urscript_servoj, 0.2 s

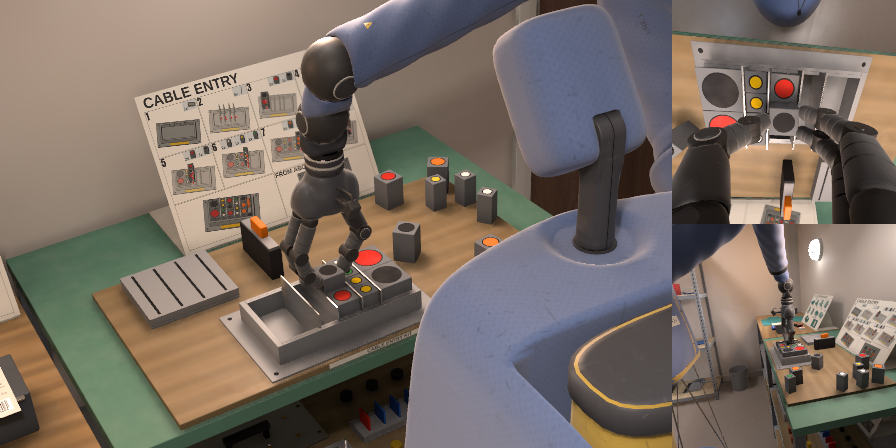R joints 121 18 -114 113 -64 21 90, 661 32 989, 0 4 -100, -8 100 4, 33, tips 0 -29 176, 15 27 178, -15 27 178. Torso joints 618. Camera -681 598 1972, 78 -34 -53, -44 -90 -7
servoj([2.1054, 0.3167, -1.9829, 1.9747, -1.1147, 0.3641, 1.5688])
rq_move(199)
set_thumb([0.000, -0.029, 0.176])
set_index([0.015, 0.027, 0.178])
set_middle([-0.015, 0.027, 0.178])
set_torso([0.618])

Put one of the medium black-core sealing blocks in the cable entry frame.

servoj([2.0956, 0.3187, -1.9856, 1.9800, -1.1117, 0.3503, 1.5710])
rq_move(224)
set_thumb([0.000, -0.005, 0.167])
set_index([0.015, 0.009, 0.172])
set_middle([-0.015, 0.009, 0.172])
